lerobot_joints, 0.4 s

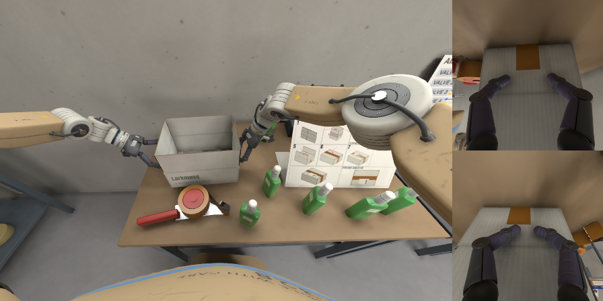R joints 97 -6 -135 47 -30 46 -18, 503 -17 82, -5 39 -92, -99 -13 0, 21, tips 0 -20 142, 0 18 142. L joints 93 50 -126 72 -19 48 -37, 471 284 84, 11 -74 -67, 99 14 0, 64, tips 0 42 146, 0 -39 147. Torso joints 557. Base. Head 4 48. Camera 98 8 564, 66 5 -75, 7 -100 0
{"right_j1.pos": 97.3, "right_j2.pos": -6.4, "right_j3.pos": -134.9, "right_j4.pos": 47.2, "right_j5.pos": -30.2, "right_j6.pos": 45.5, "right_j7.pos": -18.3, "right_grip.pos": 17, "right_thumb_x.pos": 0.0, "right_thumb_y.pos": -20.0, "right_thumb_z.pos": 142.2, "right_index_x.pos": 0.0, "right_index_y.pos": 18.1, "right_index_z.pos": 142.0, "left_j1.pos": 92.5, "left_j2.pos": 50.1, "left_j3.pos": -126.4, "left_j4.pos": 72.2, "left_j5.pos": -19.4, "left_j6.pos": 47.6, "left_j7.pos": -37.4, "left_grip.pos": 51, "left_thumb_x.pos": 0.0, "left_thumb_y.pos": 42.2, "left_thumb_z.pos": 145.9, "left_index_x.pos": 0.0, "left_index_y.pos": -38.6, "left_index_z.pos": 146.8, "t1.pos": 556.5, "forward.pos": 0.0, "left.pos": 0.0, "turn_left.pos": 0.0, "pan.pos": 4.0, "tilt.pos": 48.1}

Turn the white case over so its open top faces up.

{"right_j1.pos": 97.3, "right_j2.pos": -6.5, "right_j3.pos": -134.3, "right_j4.pos": 47.4, "right_j5.pos": -30.0, "right_j6.pos": 45.0, "right_j7.pos": -17.8, "right_grip.pos": 58, "right_thumb_x.pos": 0.0, "right_thumb_y.pos": -42.2, "right_thumb_z.pos": 146.3, "right_index_x.pos": 0.0, "right_index_y.pos": 49.4, "right_index_z.pos": 147.0, "left_j1.pos": 92.3, "left_j2.pos": 49.6, "left_j3.pos": -126.2, "left_j4.pos": 72.6, "left_j5.pos": -19.2, "left_j6.pos": 47.7, "left_j7.pos": -37.5, "left_grip.pos": 10, "left_thumb_x.pos": 0.0, "left_thumb_y.pos": 18.5, "left_thumb_z.pos": 141.4, "left_index_x.pos": 0.0, "left_index_y.pos": -7.8, "left_index_z.pos": 138.3, "t1.pos": 556.6, "forward.pos": 0.0, "left.pos": 0.0, "turn_left.pos": 0.0, "pan.pos": 4.1, "tilt.pos": 48.1}
